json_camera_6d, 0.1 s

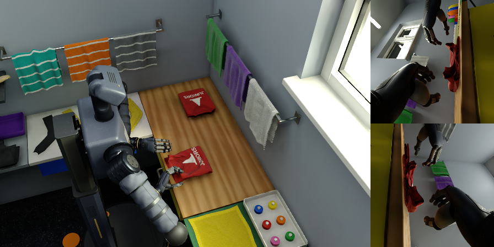R -26 269 1850, 91 -1 42, -8 -98 15, 40, tips 15 19 124, 21 74 125, 4 74 126, -13 75 122, -27 77 109. L -96 129 1983, 90 -1 43, -42 -14 89, 40, tips 15 -19 124, 21 -74 125, 4 -74 125, -13 -75 122, -28 -76 109. Base. Camera 2397, -1 -69 -73
{"right": {"position": [-0.026, 0.269, 1.850], "rotation": [-0.411, 0.175, 0.894, -0.083, -0.985, 0.155], "gripper": 0.040, "thumb": [0.015, 0.019, 0.124], "index": [0.021, 0.074, 0.125], "middle": [0.004, 0.074, 0.126], "ring": [-0.013, 0.075, 0.122], "little": [-0.027, 0.077, 0.109]}, "left": {"position": [-0.096, 0.129, 1.983], "rotation": [-0.055, 0.990, 0.133, -0.424, -0.144, 0.894], "gripper": 0.040, "thumb": [0.015, -0.019, 0.124], "index": [0.021, -0.074, 0.125], "middle": [0.004, -0.074, 0.125], "ring": [-0.013, -0.075, 0.122], "little": [-0.028, -0.076, 0.109]}, "base": [0.000, 0.000, 0.000]}

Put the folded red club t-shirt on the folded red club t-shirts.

{"right": {"position": [-0.023, 0.265, 1.844], "rotation": [-0.456, 0.155, 0.877, -0.041, -0.987, 0.153], "gripper": 0.040, "thumb": [0.015, 0.019, 0.124], "index": [0.021, 0.075, 0.125], "middle": [0.004, 0.074, 0.126], "ring": [-0.013, 0.075, 0.122], "little": [-0.027, 0.077, 0.109]}, "left": {"position": [-0.094, 0.121, 1.981], "rotation": [-0.094, 0.989, 0.114, -0.451, -0.145, 0.881], "gripper": 0.040, "thumb": [0.015, -0.019, 0.124], "index": [0.021, -0.074, 0.125], "middle": [0.004, -0.075, 0.125], "ring": [-0.012, -0.074, 0.122], "little": [-0.028, -0.076, 0.109]}, "base": [0.000, 0.000, 0.000]}
